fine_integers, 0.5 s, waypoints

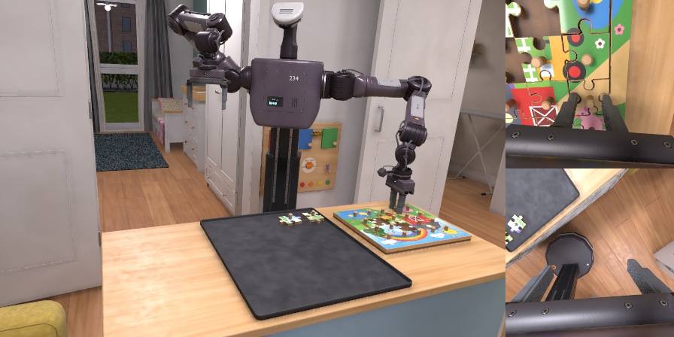R 367 -248 384, 0 0 -100, 0 -100 0, 110. L 260 459 36, 0 0 -100, -93 -38 0, 36. Base. Camera 1642 121 547, -95 -14 -28, -16 99 5
36729,-24750,38435,31411,-7,-32,11000,26030,45945,3610,26043,-17506,-12,3596,0,0,0

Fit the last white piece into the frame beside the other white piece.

36687,-24741,38447,31413,-8,-21,11000,27393,44534,6754,26050,-17512,-7,3596,-16,8,5
